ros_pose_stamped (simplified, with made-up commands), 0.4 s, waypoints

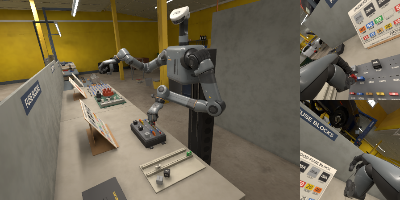R 603 -246 433, 40 1 -92, 92 0 40, 13, tips 17 26 108, 26 67 109, 6 44 75, -13 41 67. L 339 127 134, 4 4 -100, -80 -59 -6, 2, tips 16 -36 122, 24 -54 125, 6 -54 124, -14 -42 56. Base. Camera 586 1027 626, -24 -91 -33, -96 28 -6
right_pose: {position: {x: 0.6027, y: -0.2459, z: 0.4334}, orientation: {x: 0.693, y: 0.692, z: 0.148, w: 0.140}}
right_gripper: {position: 0.0131}
right_thumb: {thumb_x: 0.0171, thumb_y: 0.0258, thumb_z: 0.1077}
right_index: {index_x: 0.0258, index_y: 0.0673, index_z: 0.1092}
right_middle: {middle_x: 0.0056, middle_y: 0.0436, middle_z: 0.0748}
right_ring: {ring_x: -0.0131, ring_y: 0.0405, ring_z: 0.0670}
left_pose: {position: {x: 0.3386, y: 0.1275, z: 0.1344}, orientation: {x: -0.893, y: 0.449, z: -0.011, w: 0.026}}
left_gripper: {position: 0.0017}
left_thumb: {thumb_x: 0.0162, thumb_y: -0.0362, thumb_z: 0.1222}
left_index: {index_x: 0.0241, index_y: -0.0545, index_z: 0.1250}
left_middle: {middle_x: 0.0056, middle_y: -0.0545, middle_z: 0.1241}
left_ring: {ring_x: -0.0135, ring_y: -0.0424, ring_z: 0.0561}
base: {forward: 0.0000, left: 0.0000, turn_left: 0.000}

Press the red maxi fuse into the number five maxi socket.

right_pose: {position: {x: 0.6022, y: -0.2454, z: 0.4340}, orientation: {x: 0.693, y: 0.692, z: 0.148, w: 0.140}}
right_gripper: {position: 0.0133}
right_thumb: {thumb_x: 0.0170, thumb_y: 0.0258, thumb_z: 0.1077}
right_index: {index_x: 0.0261, index_y: 0.0668, index_z: 0.1092}
right_middle: {middle_x: 0.0056, middle_y: 0.0436, middle_z: 0.0749}
right_ring: {ring_x: -0.0131, ring_y: 0.0405, ring_z: 0.0669}
left_pose: {position: {x: 0.3678, y: 0.0305, z: 0.1244}, orientation: {x: -0.798, y: 0.602, z: -0.019, w: 0.020}}
left_gripper: {position: 0.0000}
left_thumb: {thumb_x: 0.0237, thumb_y: -0.0783, thumb_z: 0.0953}
left_index: {index_x: 0.0222, index_y: -0.0274, index_z: 0.1104}
left_middle: {middle_x: 0.0056, middle_y: -0.0314, middle_z: 0.1089}
left_ring: {ring_x: -0.0134, ring_y: -0.0425, ring_z: 0.0560}
base: {forward: 0.0000, left: 0.0001, turn_left: 0.000}
